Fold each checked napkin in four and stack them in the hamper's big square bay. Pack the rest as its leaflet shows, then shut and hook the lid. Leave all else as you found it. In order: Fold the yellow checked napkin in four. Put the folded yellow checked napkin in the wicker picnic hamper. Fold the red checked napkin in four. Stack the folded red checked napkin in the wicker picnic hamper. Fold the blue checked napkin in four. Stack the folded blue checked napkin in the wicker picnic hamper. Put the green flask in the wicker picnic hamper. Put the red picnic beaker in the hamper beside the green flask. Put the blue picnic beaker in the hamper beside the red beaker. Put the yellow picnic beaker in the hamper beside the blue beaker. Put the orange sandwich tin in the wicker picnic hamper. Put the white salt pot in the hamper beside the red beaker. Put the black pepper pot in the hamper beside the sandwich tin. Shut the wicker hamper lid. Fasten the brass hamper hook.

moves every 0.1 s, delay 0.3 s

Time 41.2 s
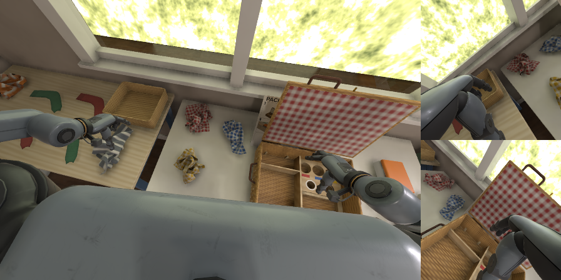C563 R592638288500600500506500600096t517487622i529606623m506607625r482607621e619514228 L408638329500600500479500402071t517513622i529395624m506456577r487460570e377526250 E506563

Rm500471496r502482501
Rm500447478r504452490
Ri500499500m500447461r505438462
Rm500468457r503456451
Rm500489472r501482462
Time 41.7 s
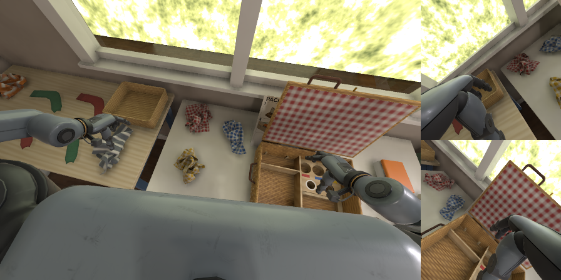C563 R592638288500600500506500600093t517487622i529606623m506588623r483595622e619514228 L408638329500600500479500402070t517513622i529395624m506457575r487460567e377526250 E506563

Rm500499489r500497480
Rm500499496r500500492
Rr500500495
hold
Rr500500499 L501500500499498498500
